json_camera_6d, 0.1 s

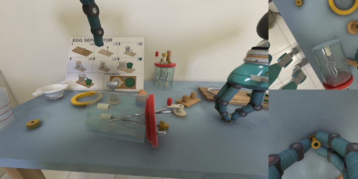R 286 74 286, -11 92 37, -97 -18 16, 5, tips 0 -11 145, 12 12 147, -12 10 146. L -119 -84 148, -22 83 52, 58 -31 75, 126, tips 0 75 145, 12 -74 147, -12 -74 147. Base. Head -6 22. Camera 199, 0 -93 -38
{"right": {"position": [0.286, 0.074, 0.286], "rotation": [-0.217, 0.344, -0.914, -0.970, -0.180, 0.163], "gripper": 0.005, "thumb": [0.000, -0.011, 0.145], "index": [0.012, 0.012, 0.147], "middle": [-0.012, 0.010, 0.146]}, "left": {"position": [-0.119, -0.084, 0.148], "rotation": [-0.781, -0.471, 0.411, 0.583, -0.312, 0.750], "gripper": 0.126, "thumb": [0.000, 0.075, 0.145], "index": [0.012, -0.074, 0.147], "middle": [-0.012, -0.074, 0.147]}, "base": [0.000, 0.000, 0.000], "head": [-0.106, 0.388]}

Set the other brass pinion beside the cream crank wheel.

{"right": {"position": [0.286, 0.075, 0.287], "rotation": [-0.217, 0.343, -0.914, -0.970, -0.180, 0.162], "gripper": 0.014, "thumb": [0.000, -0.016, 0.145], "index": [0.012, 0.017, 0.147], "middle": [-0.012, 0.015, 0.146]}, "left": {"position": [-0.080, -0.071, 0.159], "rotation": [-0.831, -0.462, 0.310, 0.487, -0.336, 0.806], "gripper": 0.126, "thumb": [0.000, 0.075, 0.145], "index": [0.012, -0.074, 0.147], "middle": [-0.012, -0.074, 0.147]}, "base": [0.000, 0.000, 0.000], "head": [-0.106, 0.388]}
